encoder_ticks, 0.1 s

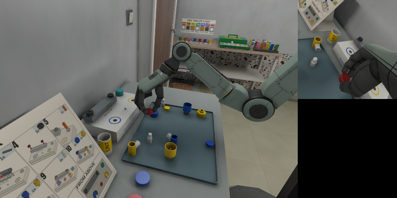R joints 14 20 104 20 -92 -28, 649 -57 892, -1 1 -100, 94 34 -1, 22, tips 19 34 149, 31 75 150, 8 76 149, -14 51 68. Torso joints 620. Base. Camera 581 572 1291, 10 -87 -49, -99 -13 4
2213,2272,3232,2277,996,1731,22,19,34,149,31,75,150,8,76,149,-14,51,68,620,0,0,2048

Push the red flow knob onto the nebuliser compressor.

2202,2339,3145,2238,1041,1781,7,20,45,146,30,70,148,7,72,148,-14,52,67,620,0,0,2048
